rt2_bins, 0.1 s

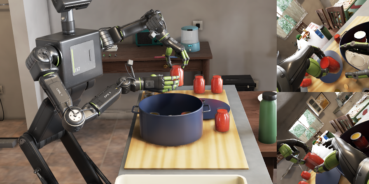R 461 191 1035, 15 99 -7, 99 -15 5, 86, tips 15 -4 125, 21 98 125, 4 98 125, -13 98 121, -28 98 106. L 457 270 1072, 1 2 -100, -96 -28 -2, 44, tips 15 -18 124, 23 -77 125, 6 -77 125, -10 -42 56, -22 -42 51. Base. Camera 1488 -1437 1634, -56 76 -33, 81 58 -5

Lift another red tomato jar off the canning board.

0 128 128 128 128 128 128 26 128 128 128 128 128 128 128 128 128 128 128 128 128 128 128 129 127 128 128 128 128 177 128 128 128 128 128 128 128 128 128 128 128 128 128 128 128 128 128 128
